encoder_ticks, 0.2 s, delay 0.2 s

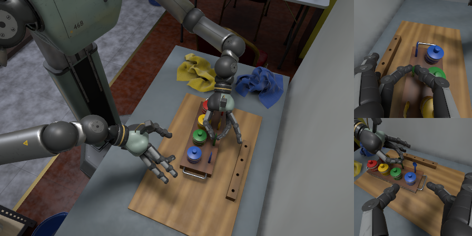R joints 20 59 -33 129 -40 -25 162, 526 -129 998, 60 57 -57, 70 -72 1, 59, tips 0 -39 145, 23 103 129, 0 38 147, -23 102 129. L joints 33 28 -32 94 -63 -20 133, 611 30 930, 36 -69 -63, -91 -42 -5, 0, tips 0 10 145, 23 -78 145, 0 -7 147, -23 -81 144. Torso joints 779. Base. Camera 751 -401 1664, -33 46 -83, 81 59 1
2280,2722,1677,3521,1593,1760,3889,59,0,-39,145,23,103,129,0,38,147,-23,102,129,2428,2367,1690,3116,1334,1817,3557,0,0,10,145,23,-78,145,0,-7,147,-23,-81,144,779,0,0,2048

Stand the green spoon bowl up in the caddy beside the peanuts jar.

2280,2722,1677,3521,1593,1760,3889,60,0,-40,145,23,103,129,0,37,147,-23,102,129,2422,2366,1688,3111,1344,1818,3546,0,0,1,142,23,-78,145,0,6,140,-23,-82,144,779,0,0,2048
